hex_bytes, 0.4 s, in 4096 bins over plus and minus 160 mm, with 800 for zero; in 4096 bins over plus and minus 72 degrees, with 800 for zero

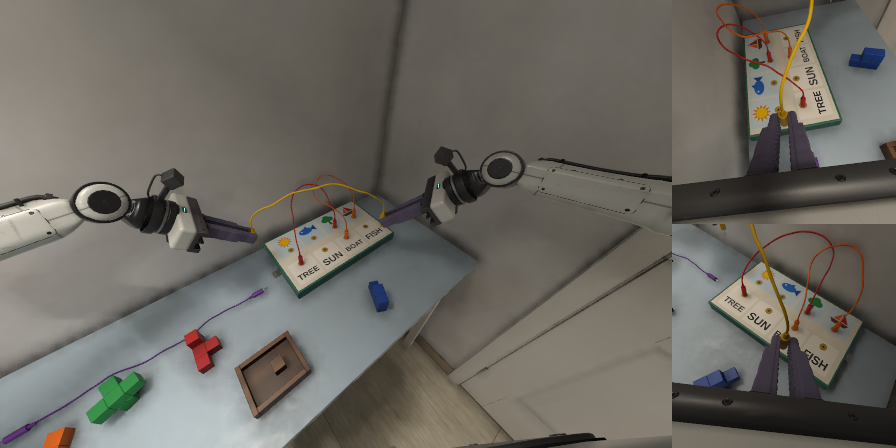R 130 391 427, -65 71 27, 39 1 92, 12. L -211 399 377, 59 70 40, 56 0 -83, 12. Base. Camera 570, 0 69 72, 100 0 0

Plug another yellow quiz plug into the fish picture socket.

77CB359B67688048A2FFF7A5714C128238077C0FF2800800800
